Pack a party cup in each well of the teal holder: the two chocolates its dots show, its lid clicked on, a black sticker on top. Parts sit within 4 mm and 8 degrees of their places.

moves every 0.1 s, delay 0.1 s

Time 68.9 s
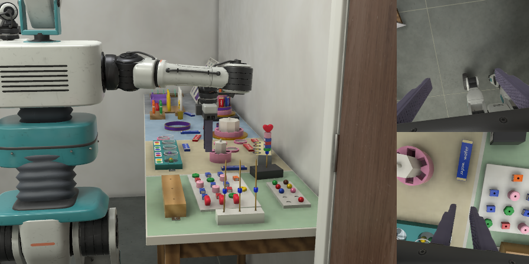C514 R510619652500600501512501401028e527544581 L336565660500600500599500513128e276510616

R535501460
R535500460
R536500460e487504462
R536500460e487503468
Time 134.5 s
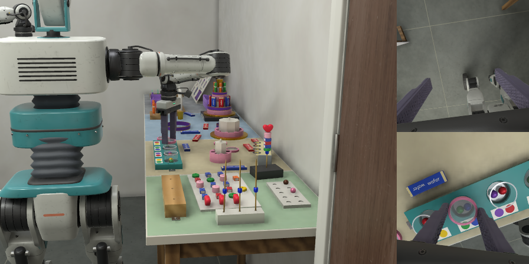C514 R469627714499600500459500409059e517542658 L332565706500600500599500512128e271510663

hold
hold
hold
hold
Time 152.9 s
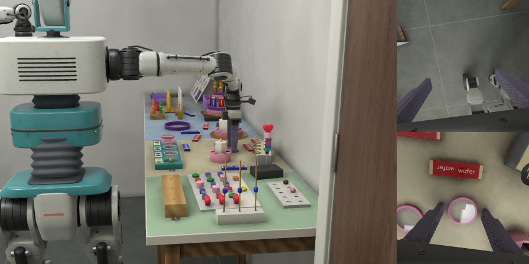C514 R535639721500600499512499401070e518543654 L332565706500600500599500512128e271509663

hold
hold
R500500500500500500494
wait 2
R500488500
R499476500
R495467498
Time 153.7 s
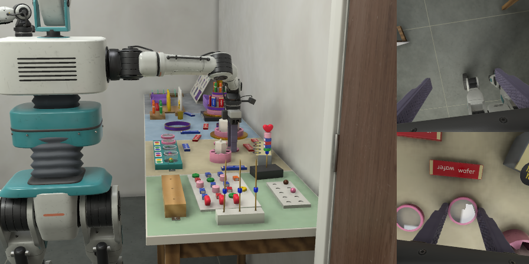C514 R535637722500600499512499401059e518543654 L332565706500600500599500512128e271509663

R489464495
R477468489
R465476484
R458487482
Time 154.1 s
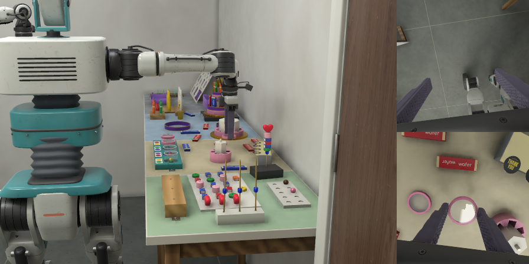C514 R530622719500600500512500401059e520540646 L332565706500600500599500512128e271509663

R455495480
R454499479
R454501479
R454501480e501502492
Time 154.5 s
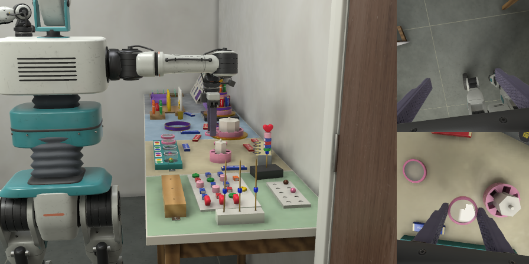C514 R511618711501600500512500401059e522539637 L332565706500600500599500512128e271509663

R454501480e500503495
R454501480e500502498
R454501480e500500503
R455503480e499500507
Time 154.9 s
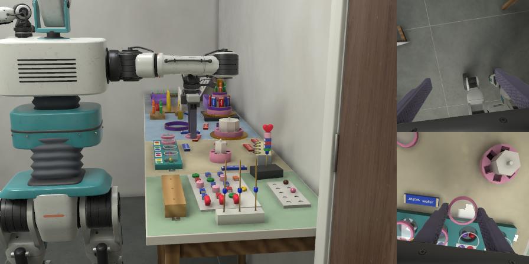C514 R491619702501600500512500401059e522540635 L332565706500600500599500512128e271510663

R458505482
R468508486
R479510491
R490507495
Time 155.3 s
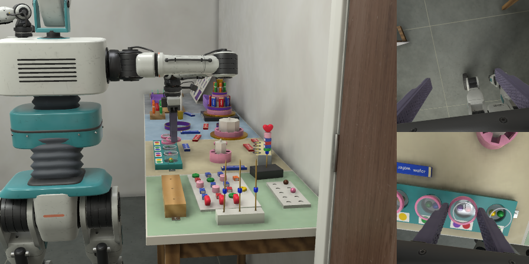C514 R474621694501600500512500401059e522540638 L332565706500600500599500512128e271510663

R497503498
hold
hold
hold
hold
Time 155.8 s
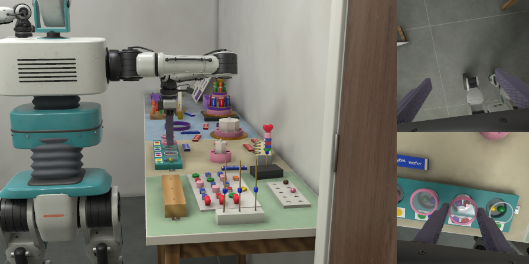C514 R471623693500600499512499401059e522541639 L332565706500600500599500512128e271510663

R500504500
R500508501500501500500
R500510500
R500511500
R500511500
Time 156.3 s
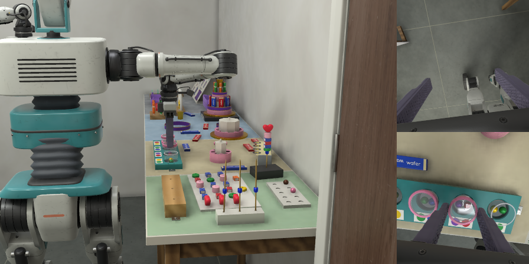C514 R471625693500600499511499401059e521541640 L332565706500600500599500512128e271510663

R500510500
R501510500
R501512500
hold
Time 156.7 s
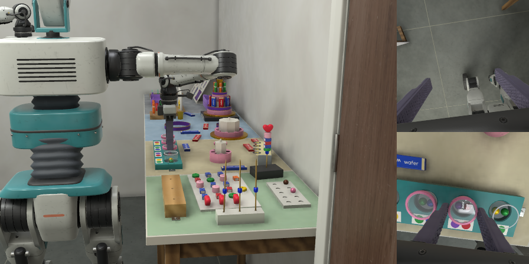C514 R471629693500600500511500401059e521541641 L331565706500600500599500512128e271510663

hold
R501500500
R501494500
R500490500
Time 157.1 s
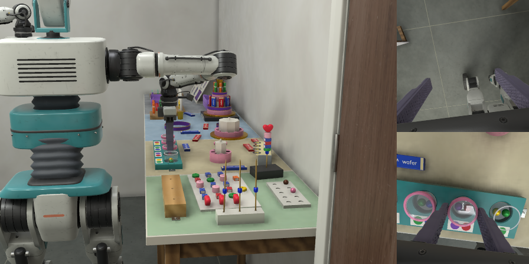C514 R471629693500600500511500401059e521541641 L332565706500600500599500512128e271510663

R499490500
R500495500
hold
hold
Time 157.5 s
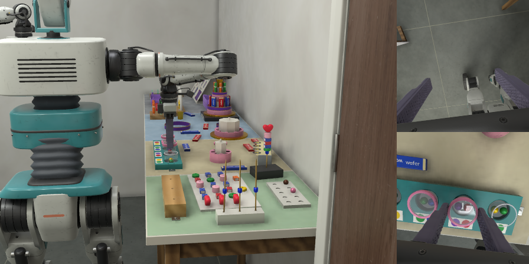C514 R471626693500600499511499401059e521541640 L332565706500600500599500512128e271510663

hold
R500503500
R500506500500500500511
R500505499
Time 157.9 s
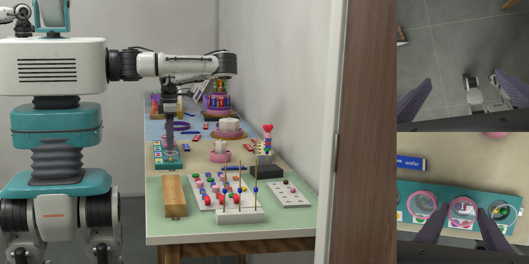C514 R471627693500600499511499401059e521541640 L332565706500600500599500512128e271510663

R500502500
hold
hold
hold
R500491500
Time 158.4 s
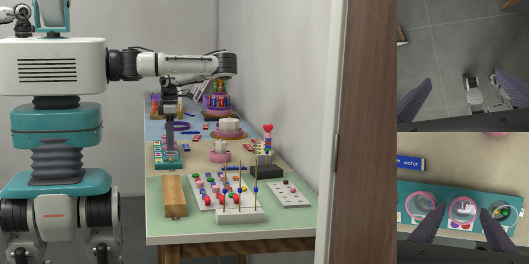C514 R471628693500600499511499401070e521541641 L332565706500600500599500512128e271510663

R501483501500500500503
R509481509
R519483519500500500506
R528489529
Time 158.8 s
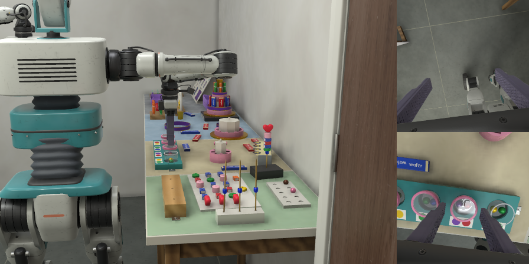C514 R473622695500600500511500401073e522540639 L332565706500600500599500512128e271510663

R534495535
R536498537
R536499537
R537500537501499499500
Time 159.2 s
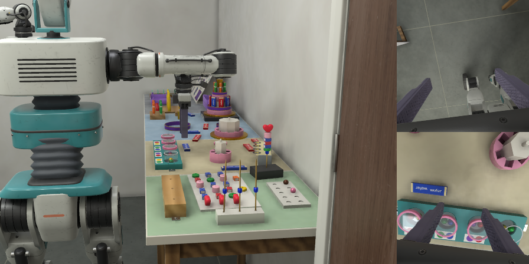C514 R489619711499600499511499401076e521541645 L332565706500600500599500512128e271510663

R537500537
R536500537
R536501538
R537502538
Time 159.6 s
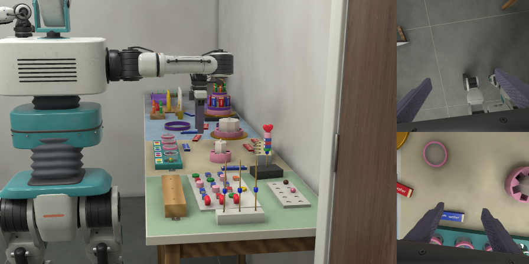C514 R502618725499600499512499401076e519542653 L332565706500600500599500512128e271510663

R537505537e487500533
R534512534e483503535
R530519531
R520525520
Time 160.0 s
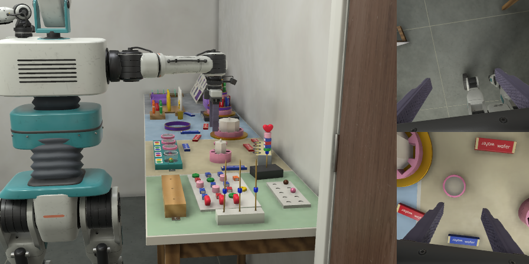C514 R518621741499600499512500401076e512543667 L332565706500600500599500512128e271510663

R510524510
R504515503
hold
hold
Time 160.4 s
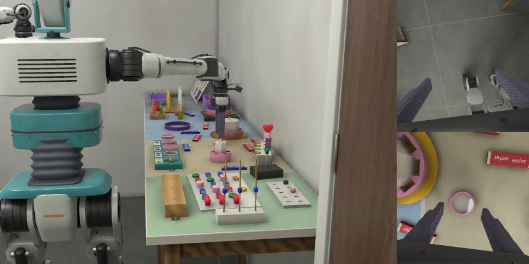C514 R523630746500600500512500401076e507547675 L332565706500600500599500512128e271510663

hold
R501506501
R501511501
R501513501
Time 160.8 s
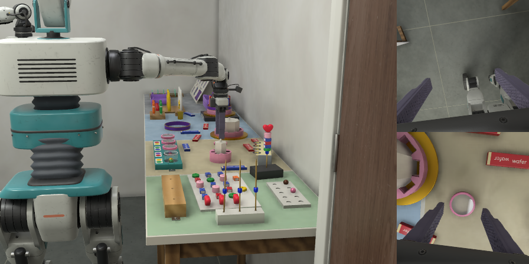C514 R524632747500600500512500401076e507548675 L332565706500600500599500512128e271510663

R502512501
R501512501
R501510501
R500508500
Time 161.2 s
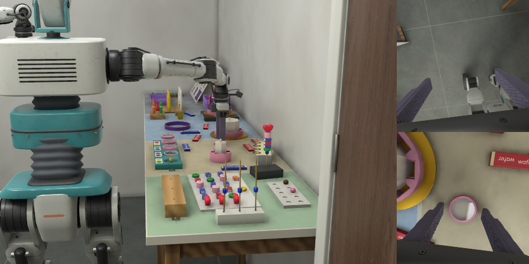C514 R524637747500600500512500401076e505551677 L332565706500600500599500512128e271510663

R500506500
hold
hold
R500500500500500499478
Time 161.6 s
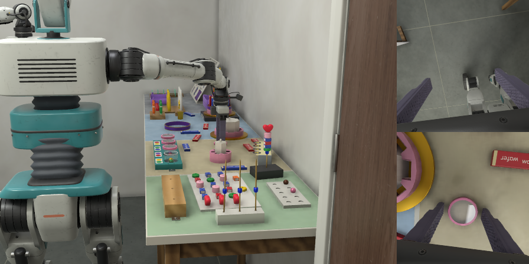C514 R524639747500600500512500401076e505551677 L332565706500600500599500512128e271510663

hold
hold
hold
hold
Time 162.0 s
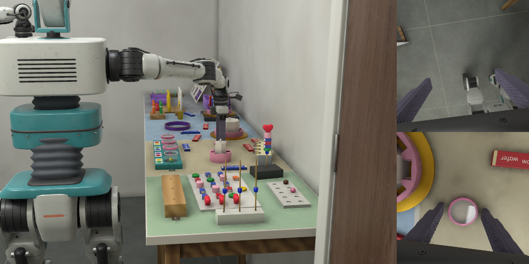C514 R524639747501600500512500401060e505551677 L332565706500600500599500512128e271510663

hold
hold
R500500500500500500493
R500500500500500500504
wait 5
R500488500
R499475499
R495464496
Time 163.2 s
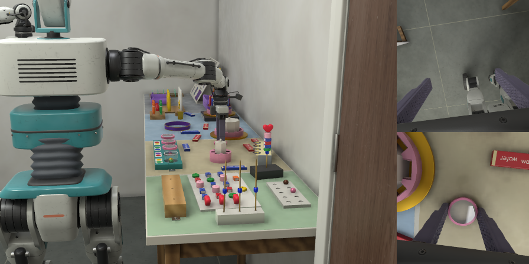C514 R524637747501600500512500401059e505550677 L332565706500600500599500512128e271510663

R488461491
R476467482500500501500
R465476474
R459487470
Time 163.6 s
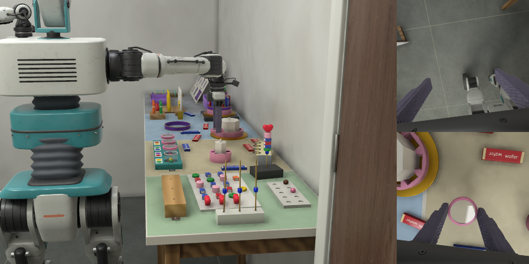C514 R519622743501600501512500401059e512544668 L332565706500600500599500512128e271510663

R456496468
R455500467
R454501467
R454501467
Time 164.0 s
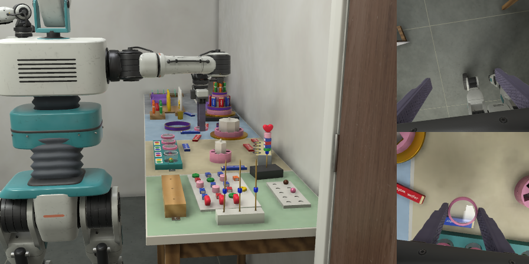C514 R500618729501600501512501401059e517542656 L332565706500600500599500512128e271510663

R455501468
R455502468
R457503469
R465505475
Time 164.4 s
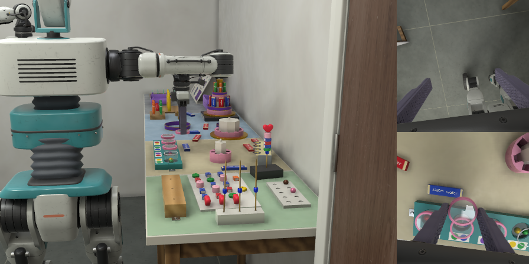C514 R481618715501600501512501401059e519542651 L332565706500600500599500512128e271510663

R475507482
R486505491
R496502497
hold
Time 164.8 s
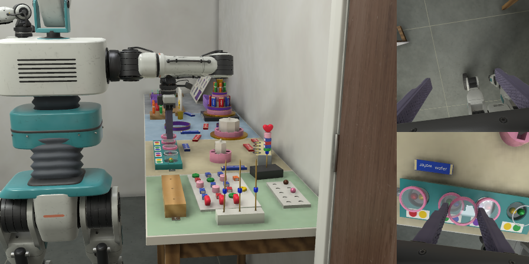C514 R470620707501600501512500401059e519542651 L332565706500600500599500512128e271510663

hold
R500500500 B498500500
B491500500
B477500500
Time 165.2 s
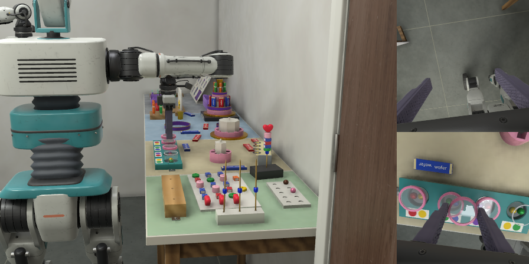C514 R470620707500600500512500401059e519542651 L332565706500600500599500512128e271510663

B462500500
B451500500
B446500500
B447500500
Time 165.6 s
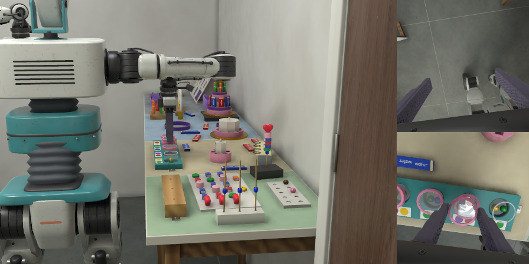C514 R471620692500600500512500401059e521542637 L333565691500600500599500512128e273510648

B453500501
B465500501
B482500500
hold
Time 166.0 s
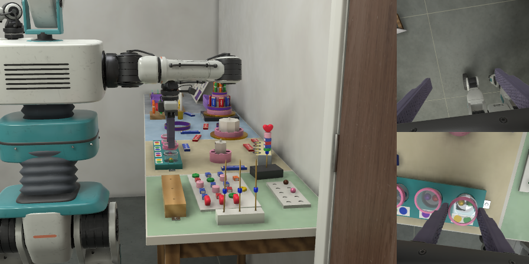C514 R474620672500600501512501401059e523542616 L336564670500600500599500512128e275510628

hold
hold
hold
hold
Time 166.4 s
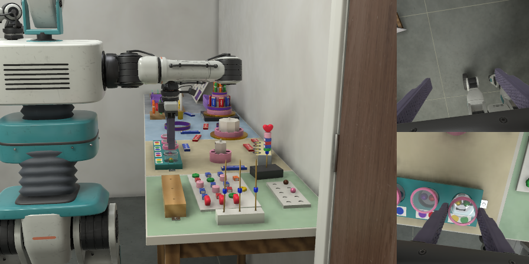C514 R474620671500600500512500401059e523542616 L336565670500600500599500512128e275510627

hold
hold
R500509501
R500518502500500499500
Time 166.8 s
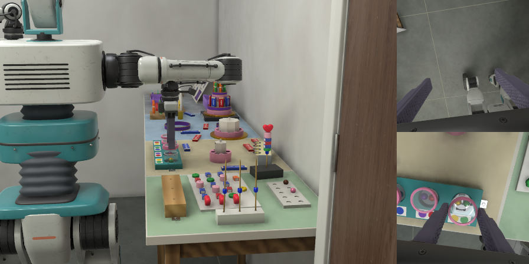C514 R474620671500600500512500401059e523542615 L336565670500600500599500512128e275510627

R500518502
R500513500
R499510499
R500510500
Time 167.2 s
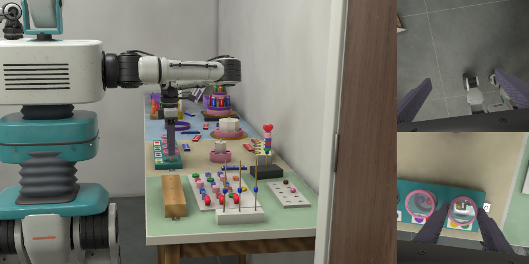C514 R474627672501600500512500401059e523544617 L336565670500600500599500512128e275510627

R500510500
R500512500
R500511500
R501506499
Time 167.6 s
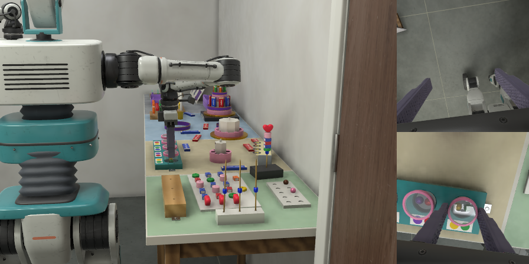C514 R474629672501600501512500401060e522544618 L336565670500600500599500512128e275510627

R501500499
R501494499
R500491500
R499490500
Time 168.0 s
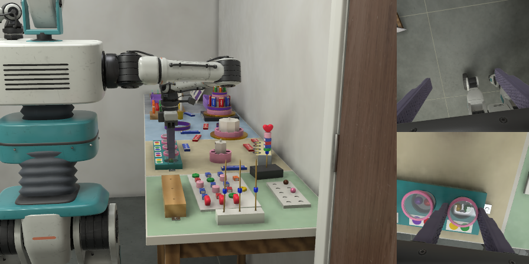C514 R474629672501600500512500401059e523544617 L336565670500600500599500512128e275510627

R500494500
hold
hold
hold
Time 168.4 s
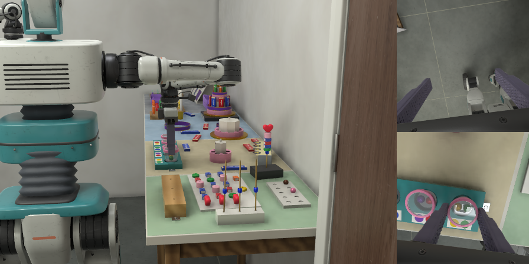C514 R474626672501600500512500401059e523544617 L336565670500600500599500512128e275510627

hold
hold
hold
R499500501
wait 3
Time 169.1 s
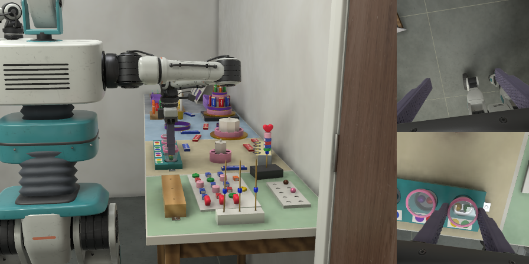C514 R474626672501600500512500401059e523544617 L336565670500600500599500512128e275510627

hold
hold
R500501500
R500504500
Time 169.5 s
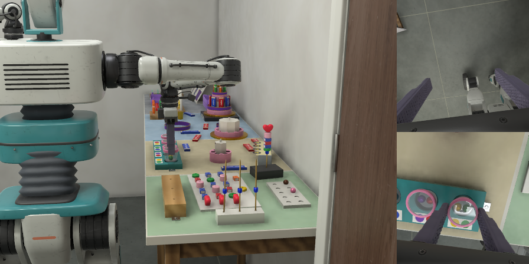C514 R474626672501600500512500401059e523544617 L336565670500600500599500512128e275510627

R500506500500500500511
R501505500
hold
hold
